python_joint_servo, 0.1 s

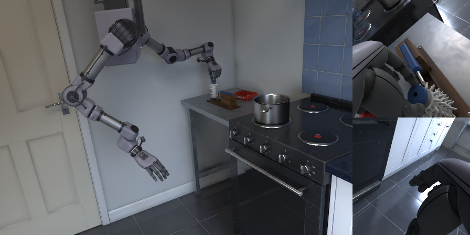R joints -52 6 103 113 24 -64, 118 -286 757, 31 9 -95, 66 -74 15, 96, tips 15 -12 123, 26 105 124, 5 106 125, -16 106 122, -40 102 103. L joints 38 38 53 66 -95 -86, 526 507 1003, 1 0 -100, -36 93 0, 13, tips 15 -27 124, 22 -64 125, 5 -44 63, -12 -42 56, -28 -39 51. Torso joints 598. Camera 246 -1554 1476, -1 94 -33, 99 -3 -10
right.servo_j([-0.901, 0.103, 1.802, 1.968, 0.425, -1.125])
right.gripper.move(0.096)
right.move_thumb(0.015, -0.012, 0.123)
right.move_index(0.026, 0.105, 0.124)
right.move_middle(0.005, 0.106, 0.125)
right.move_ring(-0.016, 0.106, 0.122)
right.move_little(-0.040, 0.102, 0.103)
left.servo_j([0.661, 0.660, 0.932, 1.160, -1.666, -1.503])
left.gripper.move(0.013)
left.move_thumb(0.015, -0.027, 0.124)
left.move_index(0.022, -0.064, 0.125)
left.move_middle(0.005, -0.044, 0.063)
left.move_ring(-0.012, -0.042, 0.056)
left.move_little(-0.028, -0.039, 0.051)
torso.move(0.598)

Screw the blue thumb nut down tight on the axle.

right.servo_j([-0.900, 0.103, 1.803, 1.971, 0.425, -1.129])
left.servo_j([0.837, 0.603, 0.676, 1.018, -1.771, -1.781])
left.gripper.move(0.000)
left.move_thumb(0.018, -0.042, 0.120)
left.move_index(0.021, -0.050, 0.120)
left.move_middle(0.005, -0.044, 0.062)
left.move_little(-0.027, -0.040, 0.051)
